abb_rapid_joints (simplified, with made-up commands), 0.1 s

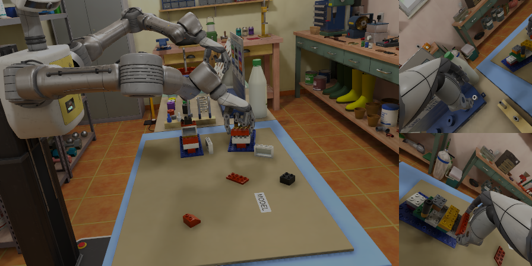R joints 86 44 -93 103 51 -72 102, 723 -93 83, 0 1 -100, 97 -23 0, 39, tips 12 12 134, 16 86 135, 7 48 67, -11 47 60. L joints 97 77 -92 115 74 -52 55, 684 273 228, 0 0 -100, -98 21 0, 44, tips 14 -21 134, 26 -81 135, 7 -81 135, -11 -44 71. Torso joints 678. Base. Camera 575 -1170 520, 0 93 -37, 99 -4 -9
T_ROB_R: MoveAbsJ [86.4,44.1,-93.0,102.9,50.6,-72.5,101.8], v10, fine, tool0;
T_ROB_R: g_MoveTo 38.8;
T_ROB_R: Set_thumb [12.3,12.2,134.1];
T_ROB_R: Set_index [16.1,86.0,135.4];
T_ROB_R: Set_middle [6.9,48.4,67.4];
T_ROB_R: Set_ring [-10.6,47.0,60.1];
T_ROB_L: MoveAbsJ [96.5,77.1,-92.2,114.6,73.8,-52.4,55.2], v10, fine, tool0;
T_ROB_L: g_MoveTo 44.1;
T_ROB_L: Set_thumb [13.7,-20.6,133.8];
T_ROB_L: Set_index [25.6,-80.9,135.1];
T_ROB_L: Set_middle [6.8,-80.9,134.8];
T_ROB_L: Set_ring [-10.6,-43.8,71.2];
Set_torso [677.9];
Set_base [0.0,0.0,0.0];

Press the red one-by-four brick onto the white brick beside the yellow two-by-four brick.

T_ROB_R: MoveAbsJ [85.8,43.9,-93.2,102.5,50.0,-72.1,101.9], v40, fine, tool0;
T_ROB_R: g_MoveTo 23.8;
T_ROB_R: Set_thumb [12.3,35.2,131.1];
T_ROB_R: Set_index [17.9,64.8,132.3];
T_ROB_R: Set_ring [-10.6,47.1,60.2];
T_ROB_L: g_MoveTo 43.9;
T_ROB_L: Set_thumb [13.4,-20.0,133.8];
T_ROB_L: Set_index [25.8,-81.5,135.2];
T_ROB_L: Set_ring [-10.7,-44.1,70.5];
Set_base [-0.2,-0.2,0.0];
